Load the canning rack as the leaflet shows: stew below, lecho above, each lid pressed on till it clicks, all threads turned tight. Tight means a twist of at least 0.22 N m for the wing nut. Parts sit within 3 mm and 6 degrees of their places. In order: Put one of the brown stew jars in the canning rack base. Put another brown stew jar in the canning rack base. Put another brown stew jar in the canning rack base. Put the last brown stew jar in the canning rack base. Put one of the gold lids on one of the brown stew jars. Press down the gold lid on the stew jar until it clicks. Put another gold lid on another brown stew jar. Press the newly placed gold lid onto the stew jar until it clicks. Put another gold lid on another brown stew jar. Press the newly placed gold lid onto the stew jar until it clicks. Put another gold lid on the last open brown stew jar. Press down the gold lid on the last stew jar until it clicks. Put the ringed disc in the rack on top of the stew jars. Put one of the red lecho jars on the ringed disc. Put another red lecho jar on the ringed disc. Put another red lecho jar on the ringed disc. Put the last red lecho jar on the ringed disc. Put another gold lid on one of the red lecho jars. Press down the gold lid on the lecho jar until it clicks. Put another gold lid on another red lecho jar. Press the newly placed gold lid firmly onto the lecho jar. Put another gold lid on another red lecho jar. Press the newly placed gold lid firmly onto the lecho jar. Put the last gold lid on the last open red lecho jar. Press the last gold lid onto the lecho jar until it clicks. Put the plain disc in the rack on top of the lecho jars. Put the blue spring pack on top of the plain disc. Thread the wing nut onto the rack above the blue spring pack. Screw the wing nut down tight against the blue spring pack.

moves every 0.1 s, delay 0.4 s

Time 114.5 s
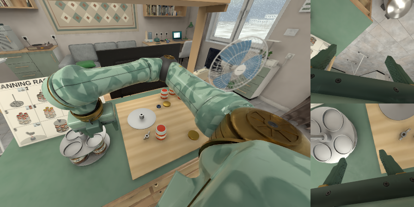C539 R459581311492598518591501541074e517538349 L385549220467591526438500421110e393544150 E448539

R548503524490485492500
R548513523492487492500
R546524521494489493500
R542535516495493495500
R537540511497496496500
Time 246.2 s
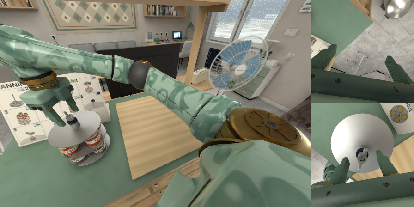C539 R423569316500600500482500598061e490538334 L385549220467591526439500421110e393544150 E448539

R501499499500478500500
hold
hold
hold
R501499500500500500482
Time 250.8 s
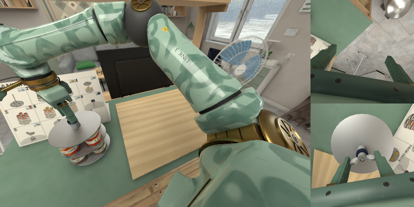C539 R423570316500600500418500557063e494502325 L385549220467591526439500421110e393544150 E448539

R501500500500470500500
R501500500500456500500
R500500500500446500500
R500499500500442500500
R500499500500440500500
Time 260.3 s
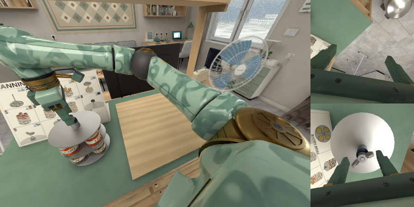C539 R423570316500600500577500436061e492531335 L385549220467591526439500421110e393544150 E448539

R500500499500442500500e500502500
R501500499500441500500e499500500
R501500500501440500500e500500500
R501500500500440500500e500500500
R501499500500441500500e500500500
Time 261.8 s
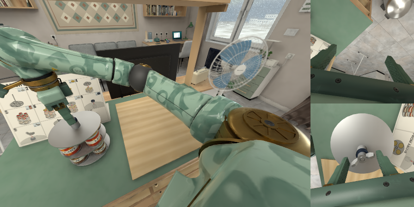C539 R423570316500600500421500562061e489541334 L385549220467591526439500421110e393544150 E448539

R501499500500501500482
hold
R500499500500500500500
hold
R500499500500507500500
R500499500500521500500
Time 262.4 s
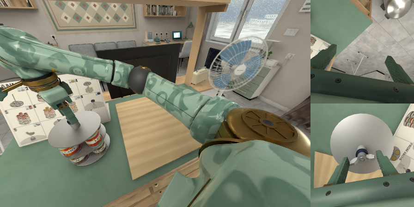C539 R423570316500600500417500556053e489542334 L385549220467591526439500421110e393544150 E448539

R500499500500535500500
R500499500500547500500
R500499500500553500500
R500499499500555500500
R501499499500556500500
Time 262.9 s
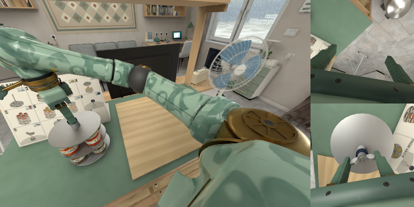C539 R423570316500600500431500572053e489539334 L385549220467591526439500421110e393544150 E448539

R501499499500556500500
R500499499500555500500
R500499499500556500500
R500500499500556500500
R500500499500555500500
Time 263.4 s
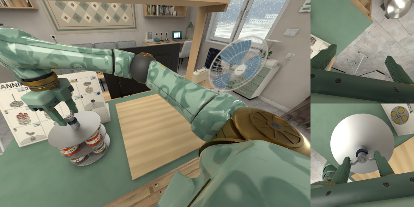C539 R423570316500600500523500597053e492529335 L385549220467591526439500421110e393544150 E448539

R500500499500555500500
R500500499500555500500
R500500499500556500500e501480494
R500500499500556500500
R500500499500555500500
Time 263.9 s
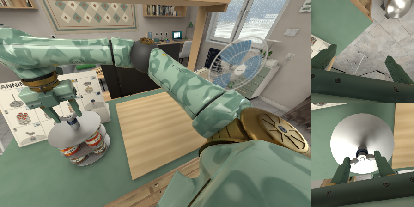C539 R423570316500600500598500519053e493520334 L385549220467591526439500421110e393544150 E448539

R500500499500556500500
R500500499500556500500
R500500499500555500500e500492495
R500500499500555500500e501498499
R500500499500556500500e500500500
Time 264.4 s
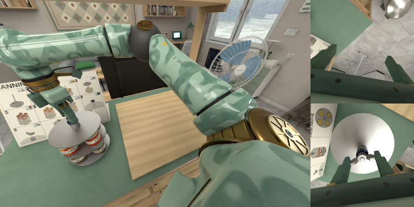C539 R423570316500600500574500433053e494511330 L385549220467591526439500421110e393544150 E448539

R500500499500556500500e500500500
R500500499501556500500e500501500
R500500499501552500500e499503501
R500499499500545500500
R500499499500536500500e500500500
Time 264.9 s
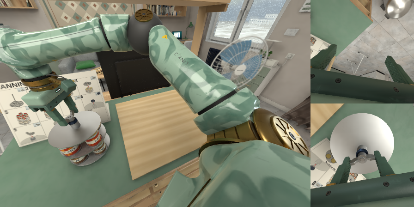C539 R423571316500600500480500402053e494508329 L385549220467591526439500421110e393544150 E448539

R500499499501526500500
R500499500500515500500
R500499499500506500500
hold
hold
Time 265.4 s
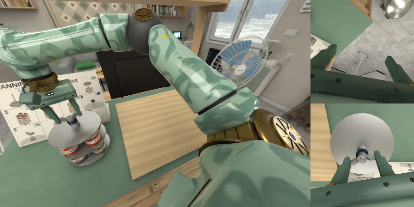C539 R423571316500600500413500451053e494508329 L385549220467591526439500421110e393544150 E448539

R500499499500500500510
hold
hold
hold
hold
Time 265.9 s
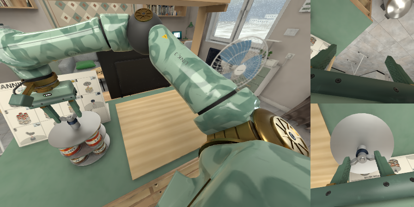C539 R423571316500600500410500456053e494508328 L385549220467591526439500421110e393544150 E448539

hold
R501500500500487500500
R501500500500471500500
R501500500500458500500
R500499500500450500500
R500500500500446500500
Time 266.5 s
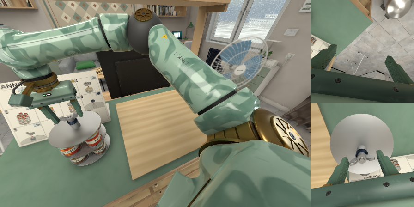C539 R423570316500600500413500450063e494508329 L385549220467591526439500421110e393544150 E448539

R500500500500444500500
R501500500500445500500
R501500500500445500500
R500500500501445500500
R500500500501445500500
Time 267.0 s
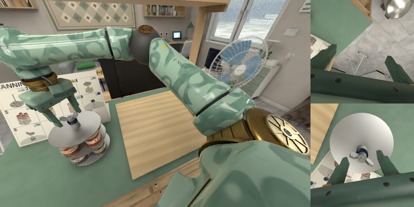C539 R423570316500600500488500401063e494518333 L385549220467591526438500421110e393544150 E448539

R501500499500445500500
R501500499500445500500
R500499500500445500500
R500499500500446500500
R500500500500452500500
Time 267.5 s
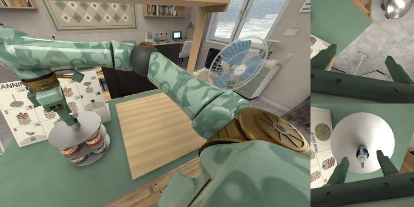C539 R423571316500600500579500438063e492527335 L385549220467591526439500421110e393544150 E448539

R501500499501460500500
R501500499501470500500
R501500500500480500480e497510499
R500500500500490500500
hold
